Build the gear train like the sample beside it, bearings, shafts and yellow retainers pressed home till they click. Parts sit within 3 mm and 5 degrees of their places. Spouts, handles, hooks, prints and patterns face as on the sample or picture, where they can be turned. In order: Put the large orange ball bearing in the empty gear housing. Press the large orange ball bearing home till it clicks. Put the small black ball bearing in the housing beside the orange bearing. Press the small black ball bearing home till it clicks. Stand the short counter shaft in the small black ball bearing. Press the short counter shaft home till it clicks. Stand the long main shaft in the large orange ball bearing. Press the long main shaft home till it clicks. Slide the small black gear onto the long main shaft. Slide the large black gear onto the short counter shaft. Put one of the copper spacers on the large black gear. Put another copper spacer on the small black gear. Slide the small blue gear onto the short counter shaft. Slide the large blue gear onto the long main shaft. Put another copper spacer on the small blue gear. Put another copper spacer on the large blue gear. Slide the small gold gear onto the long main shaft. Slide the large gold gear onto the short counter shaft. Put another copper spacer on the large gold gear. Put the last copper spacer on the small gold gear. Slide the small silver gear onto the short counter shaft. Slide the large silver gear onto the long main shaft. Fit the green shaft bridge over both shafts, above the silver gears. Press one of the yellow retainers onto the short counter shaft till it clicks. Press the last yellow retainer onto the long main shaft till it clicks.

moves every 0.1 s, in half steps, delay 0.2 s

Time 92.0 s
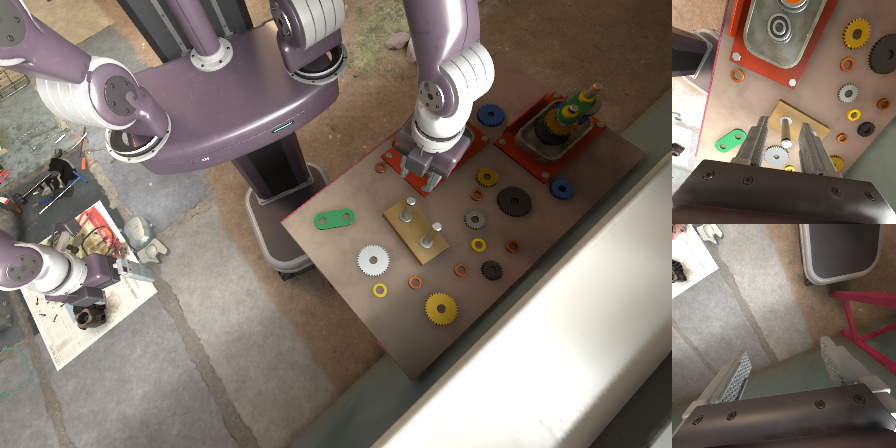C570 R380653276500600501591499542094e386531301 L529629319501600500581499441042e501521358

L491500479
hold
hold
L499498503
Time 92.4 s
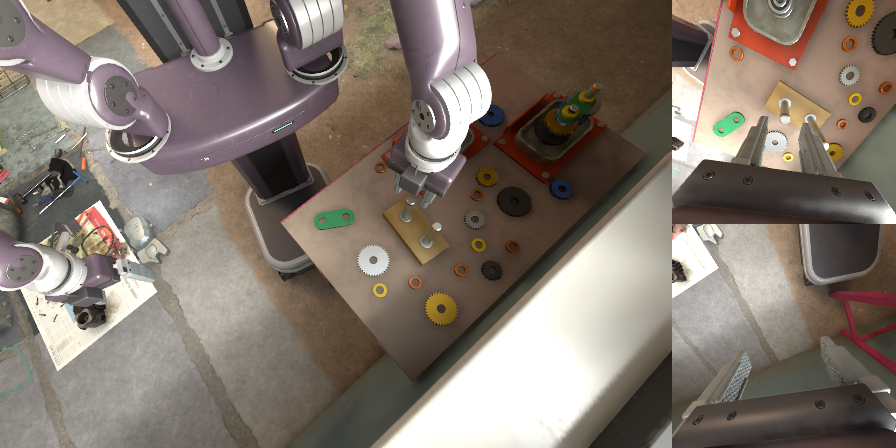C570 R380653276500600501591499542094e386531301 L526627311500600500582500442042e500522354

hold
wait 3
L502500503
hold
hold
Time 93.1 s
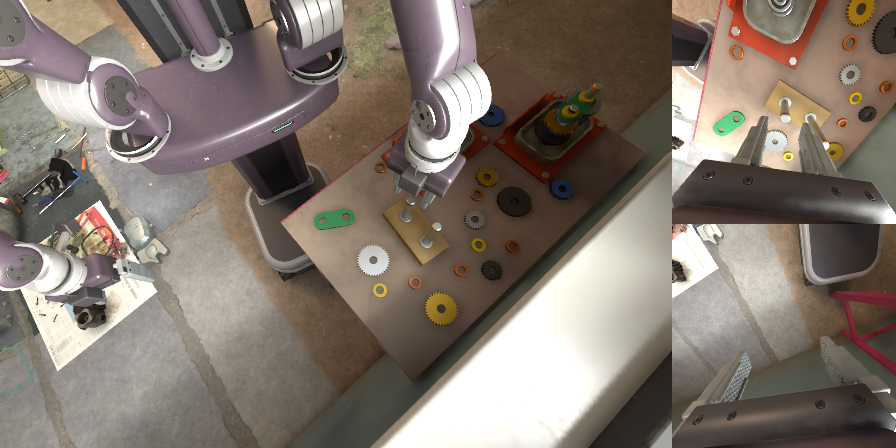C570 R380653276500600501591499542094e386531301 L526627311500600500582500442042e500522354

hold
L499508503
L499522503499500498500
L499536503
L499546503
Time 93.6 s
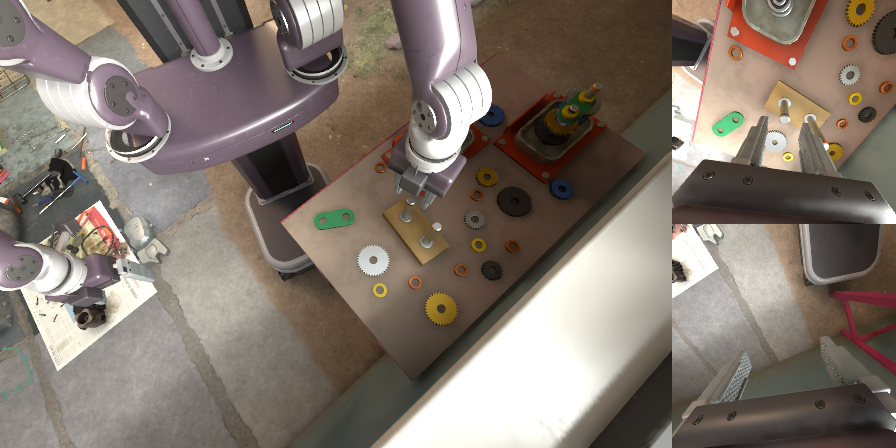C570 R380653276500600501591499542094e386531301 L526628312500600500582500442042e500522354

L501550502
L501548502
L501540502
L498530501
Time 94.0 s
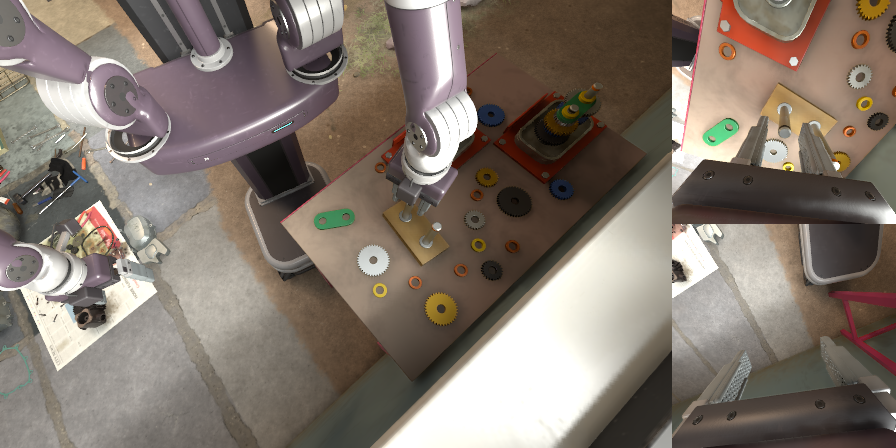C570 R380653276500600501591499542094e386531301 L526638311501600499582499442042e503527349

L498520501
L501510502
L501504502
hold
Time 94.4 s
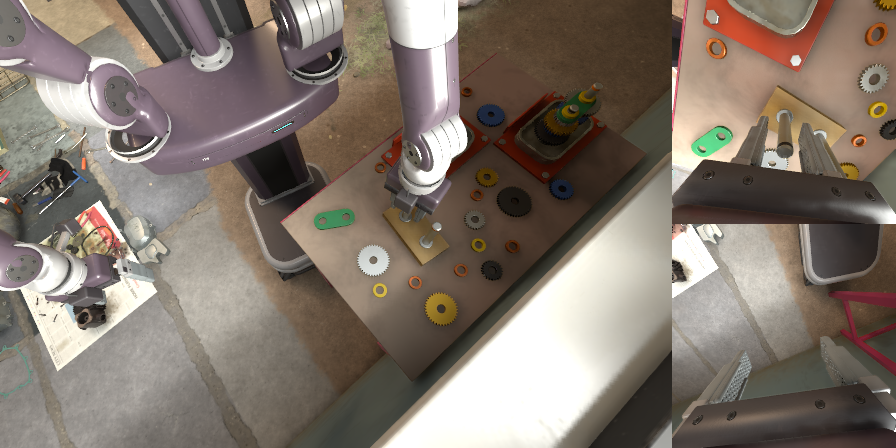C570 R380653276500600501591499542094e386531301 L526645311501600499582499442042e505531345

hold
L499498503500500500460
L499498503500500500460
L499498503500500500460
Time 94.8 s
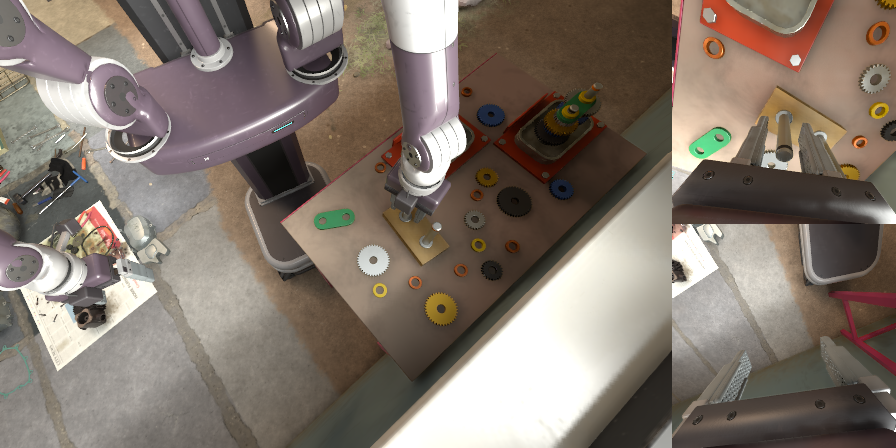C570 R380653276500600501591499542094e386531301 L526646311501600499582499442042e506531344

L499498503500500500485
hold
L501488502
L501476504
L505462516
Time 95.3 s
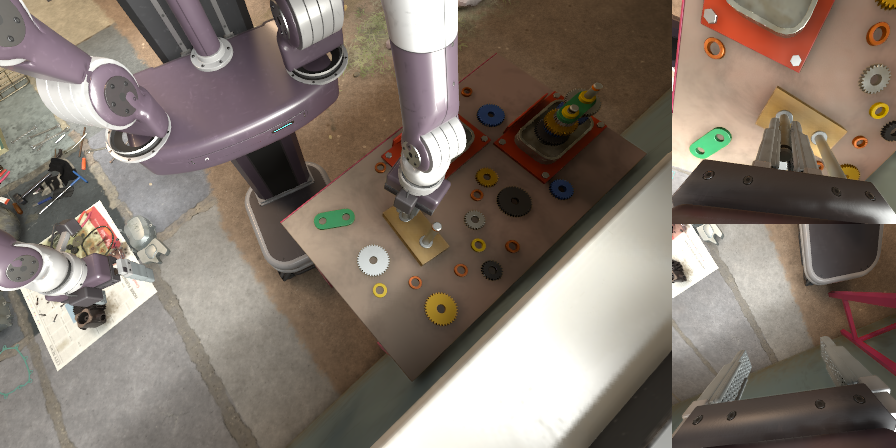C570 R380653276500600501591499542094e386531301 L526646311501600499582499442015e506531344

L511456531500498500500
L522466555500496500500
L531480576500494500500
L535486585502492499500
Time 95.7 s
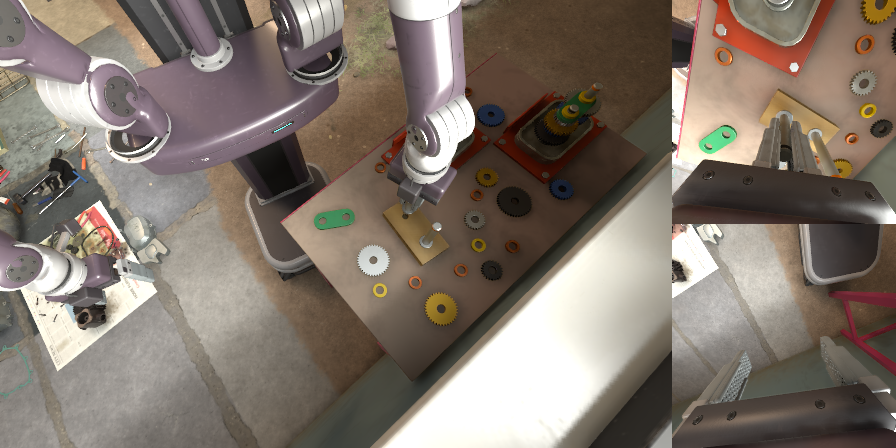C570 R380653276500600501591499542094e386531301 L528639315501600499582499443015e504526350

L534488588502494499500
L533488586502494499500
L532490584502494499500
L530494574502494499500
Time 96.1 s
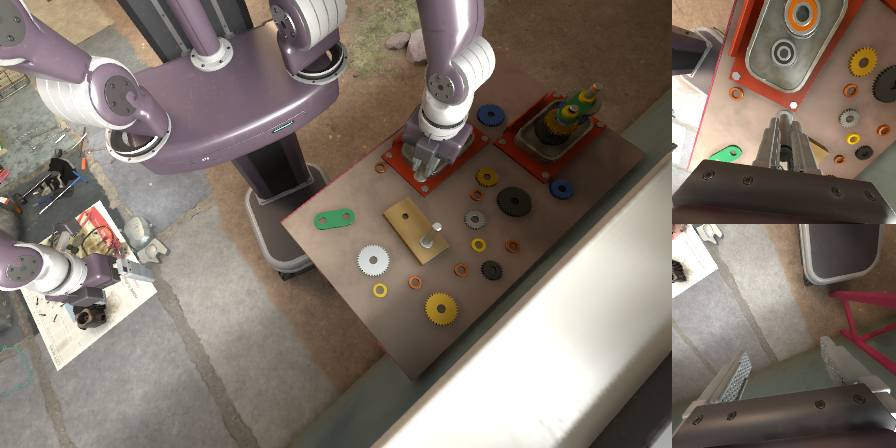C570 R380653276500600501591499542094e386531301 L535636332501600498584499446015e505522361

L524500561
L515504541502496499500
L508506523
L503502512
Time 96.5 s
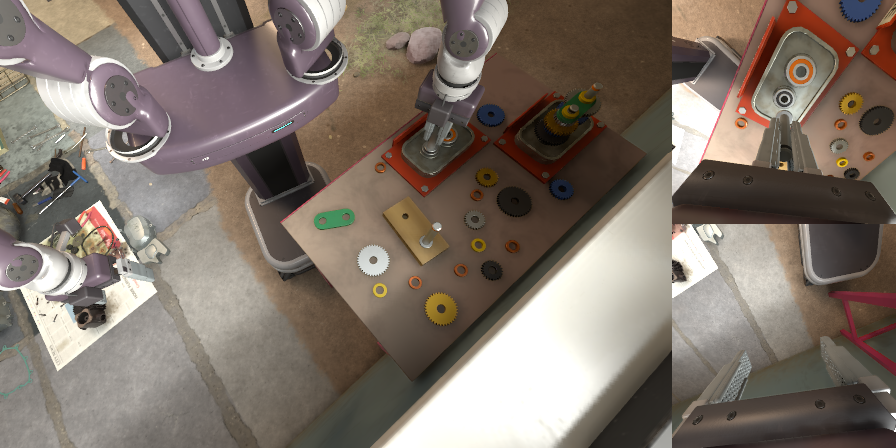C570 R380653277500600501591499542094e386531301 L541635348501600499587499450015e507521369

hold
hold
hold
hold
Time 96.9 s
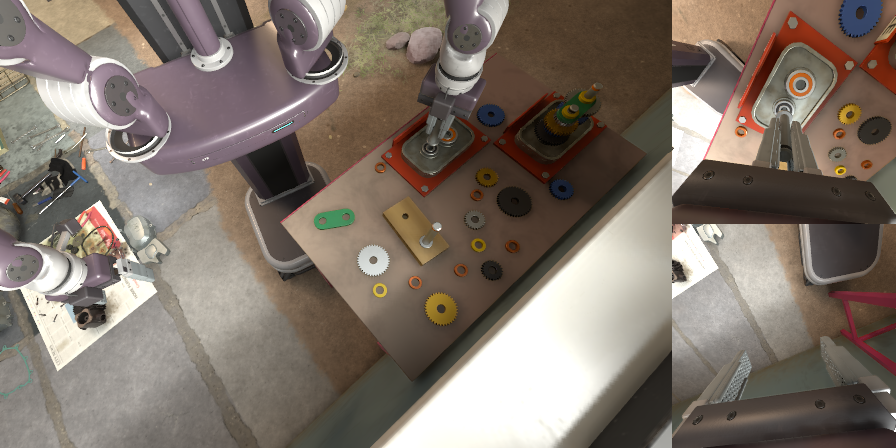C570 R380653277500600501591499542094e386531301 L542636351501600499587499451015e507521370

L501510502
L503520501501500502500
L503518501
L500512500
L498508501
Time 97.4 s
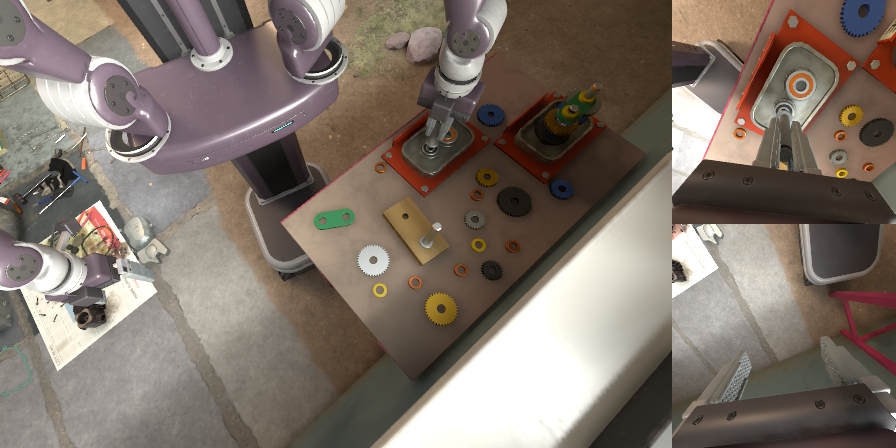C570 R380653277500600501591499542094e386531301 L543638351501600500587499451015e510522369

L498506501
L499512503
L499516503
hold
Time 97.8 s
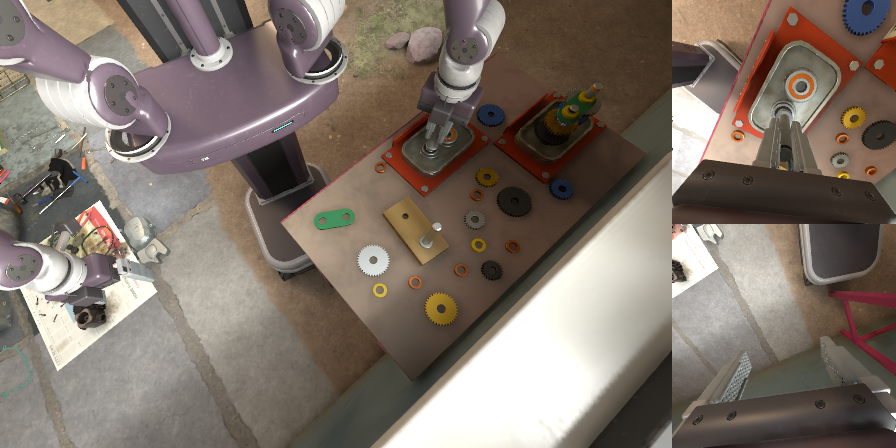C570 R380653277500600501591499542094e386531301 L543640351501600500587499451015e511523368

hold
L499512503
L498508504
L499506506
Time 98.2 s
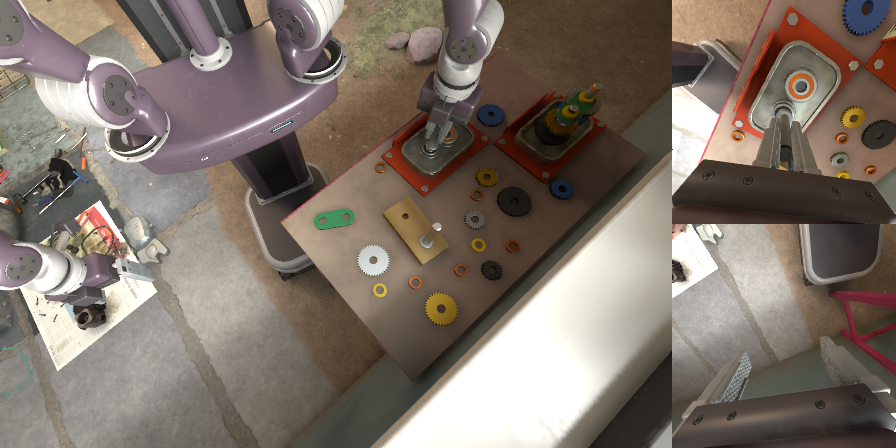C570 R380653277500600501591499542094e386531301 L543640351501600499587499451015e511523368

L497506507
L498510504
L498514504
L498516504
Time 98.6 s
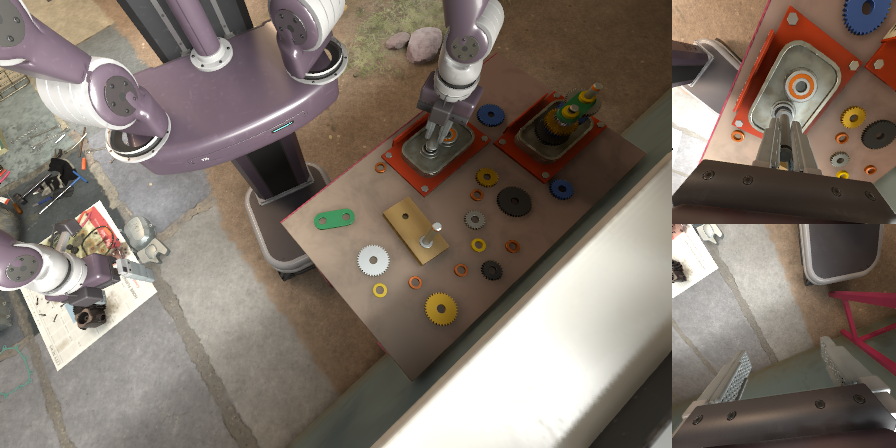C570 R380653276500600501591499542094e386531301 L543640351501600499587498451015e511523368

hold
hold
L498510504
L499506506
L497506507
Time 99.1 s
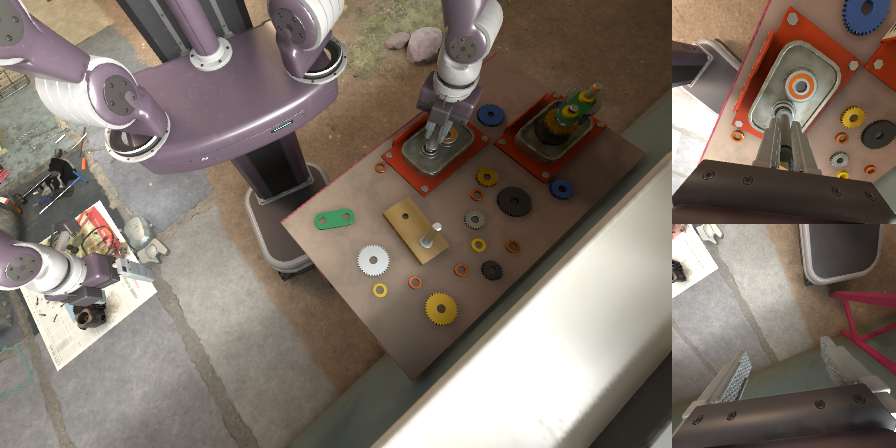C570 R380653277500600501591499542094e386531301 L543640351502600499587498451015e511523368

hold
L497510507
L497514507
L499516506
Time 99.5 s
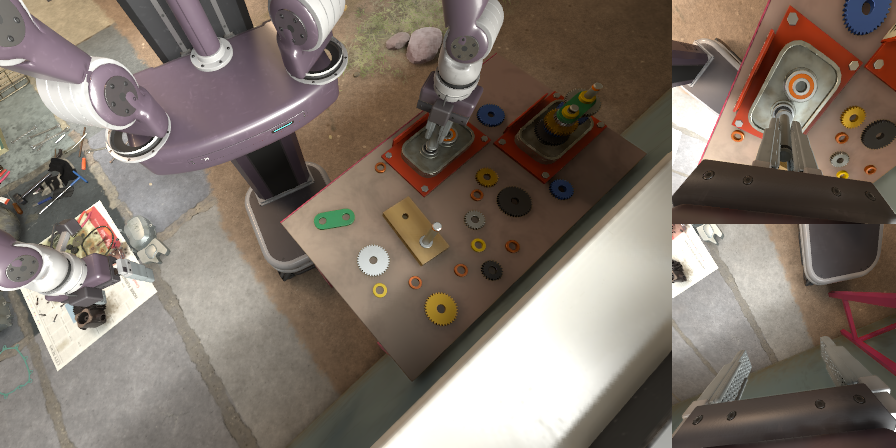C570 R380653276500600501591499542094e386531301 L543640351501600499587498451015e511523368

hold
hold
L497510507
L498506508
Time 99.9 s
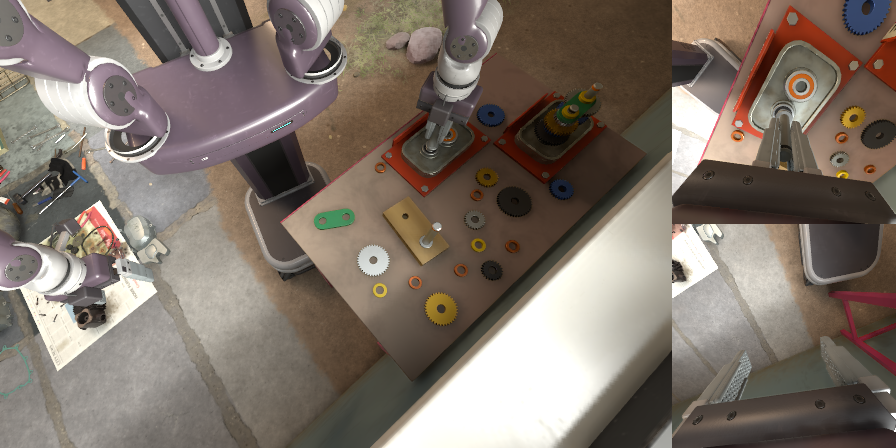C570 R380653277500600501591499542094e386531301 L543640351501600498587498451015e511523368

hold
L500504507
L499504506
L498506504
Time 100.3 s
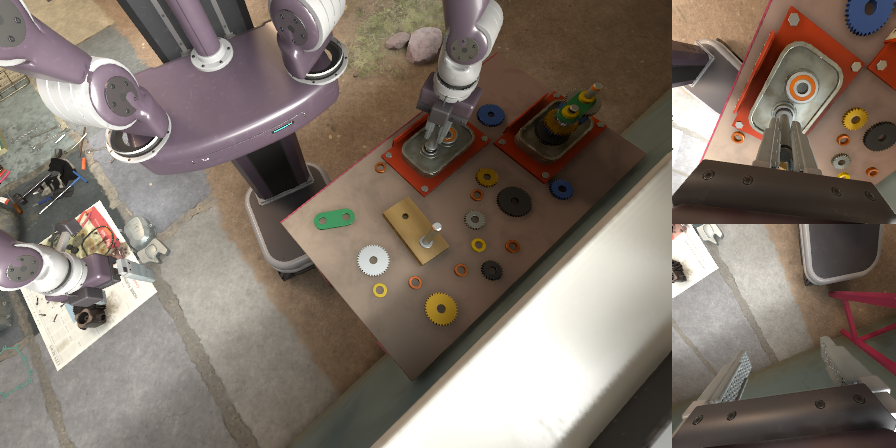C570 R380653276500600501591499542094e386531301 L543641351500600499587499451015e511524368

L498506504
hold
hold
hold
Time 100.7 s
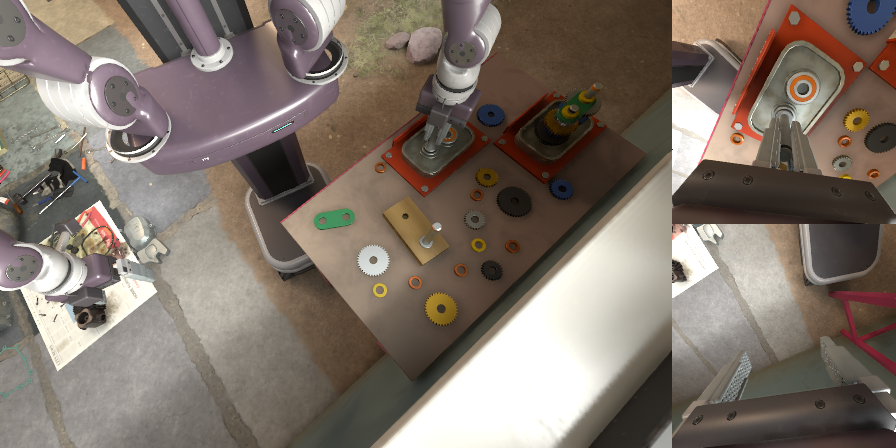C570 R380653276500600501591499542094e386531301 L543642351501600499587499451015e512524368

L499498506500500500510
L499498506500500500505
hold
hold
L500508500
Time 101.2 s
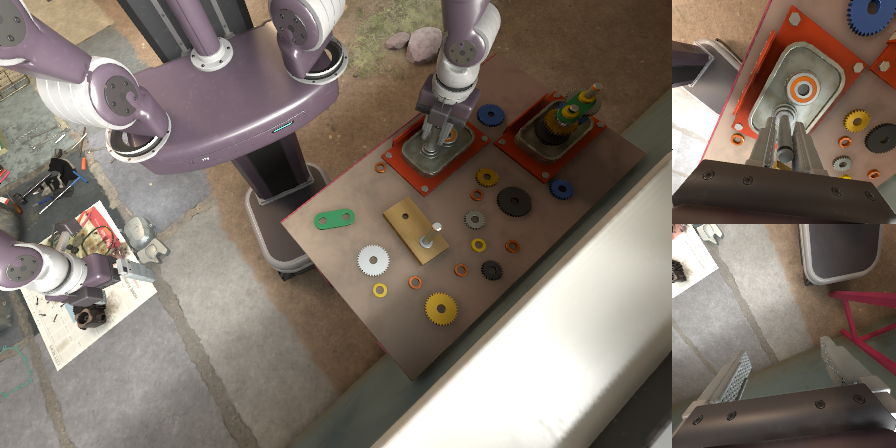C570 R380653277500600501591499542094e386531301 L543642352501600499587499451020e512524368

L501524497
L501530497
L502528499
L500522500
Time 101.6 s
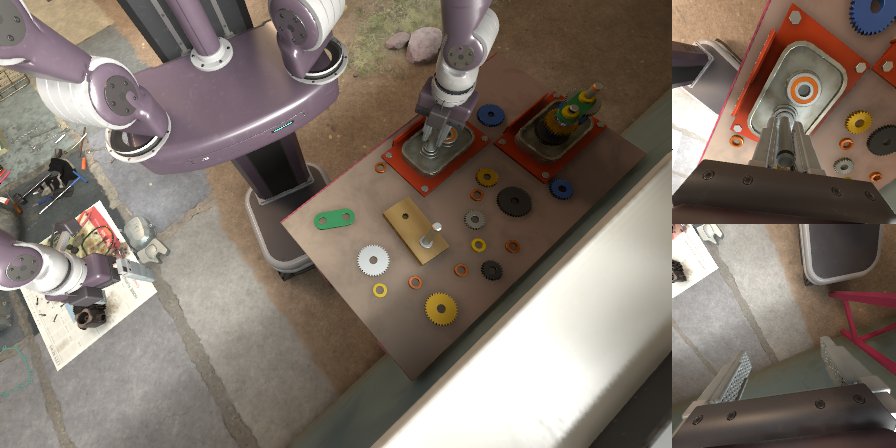C570 R380653277500600501591499542094e386531301 L543644351501600499587499451020e514526367

L498518501
L500516500
L499520503
L499526503
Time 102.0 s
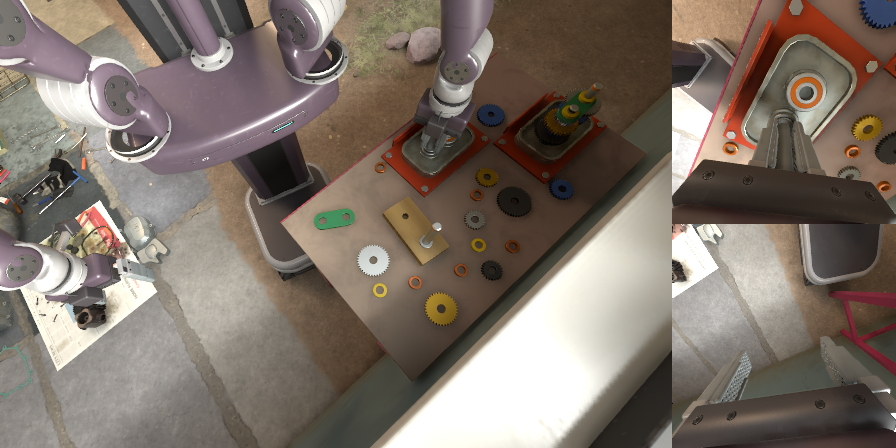C570 R380653277500600501591499542094e386531301 L543650351501600499587499451020e518529365

L499530503501500502500
L499532503
hold
L499528503
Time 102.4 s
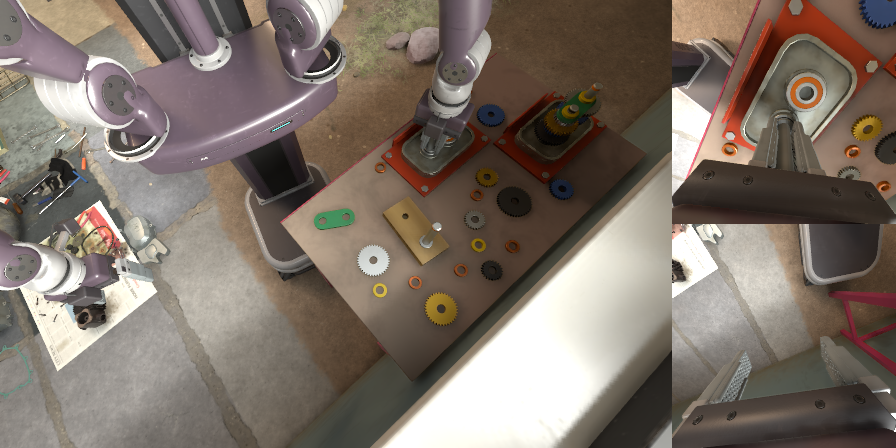C570 R379653277501600501591499542094e386531301 L543650351501600499587498451020e519529364

L499518503
L499506503
L499496503
L499490503
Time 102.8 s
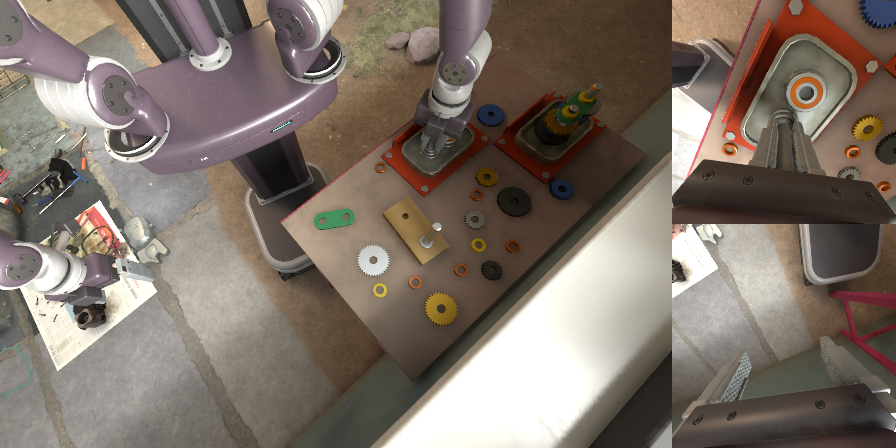C570 R380653277500600501591499542094e386531301 L543650351501600499587499451020e518529364

L498490501
L498494501
hold
hold
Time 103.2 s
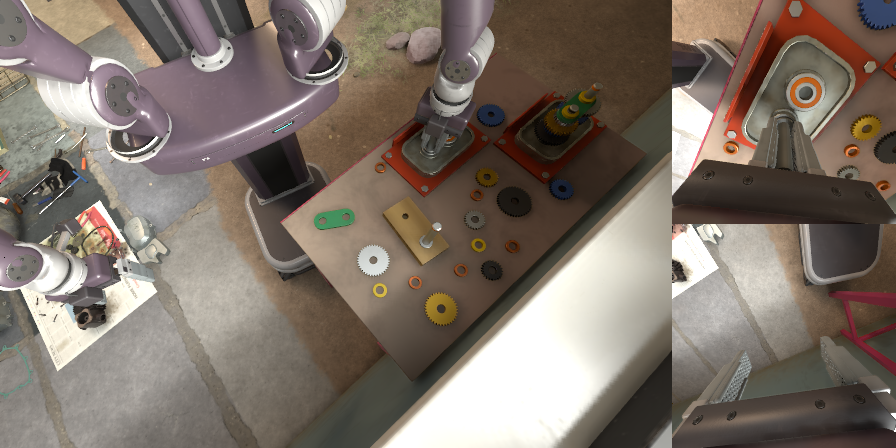C570 R380653277500600501591499542094e386531302 L543649351500600500587499451020e517528365

L499488498500500500522
L496474493
L482460476
L469452456500498500500
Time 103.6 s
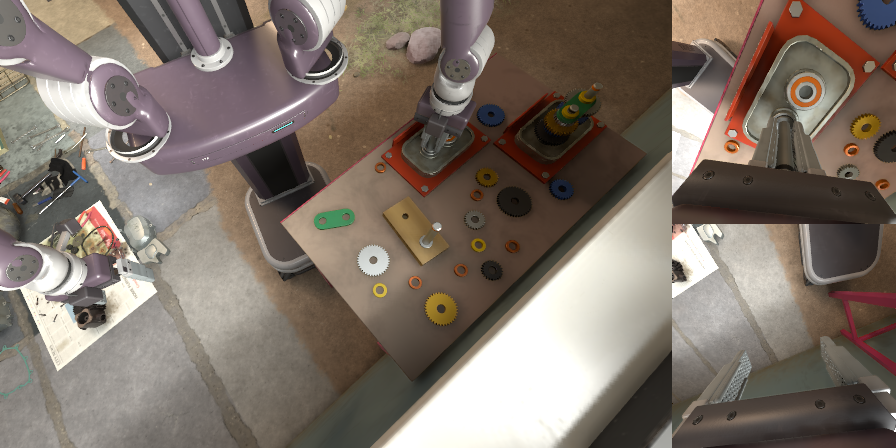C570 R380653276500600501591499542094e386531301 L543648351501600500587499451026e516528365

L458454439500496500500
L454460427
L456466419498498501500
L466468412498496501500
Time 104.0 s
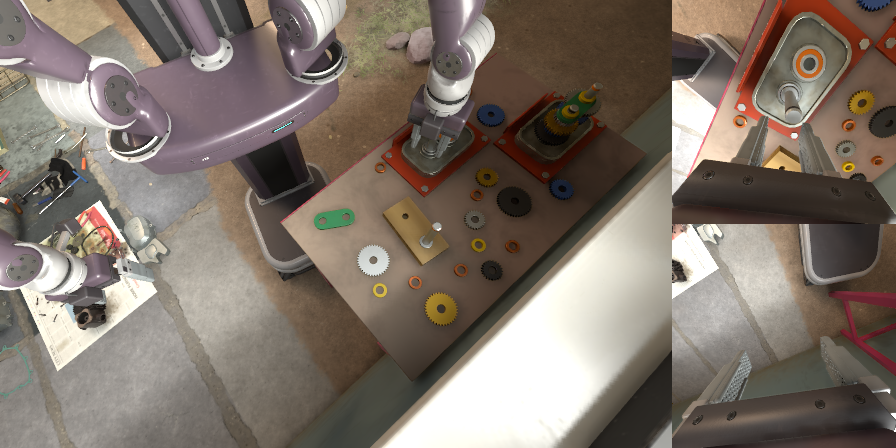C570 R380653277500600501591499542094e386531301 L537638342501600500588499453042e507522364

L483470408499496503500
L499470407
L513470407498498501500
L524472410498496501500
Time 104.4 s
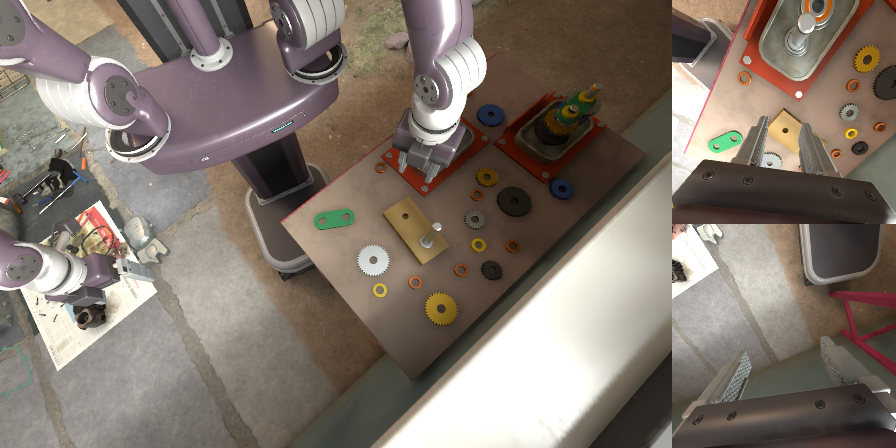C570 R380653277500600501591499542094e386531301 L529631323502600500589499455042e501521358

L526480420
L523490437498498501500
L516500458497498499500
L509506477
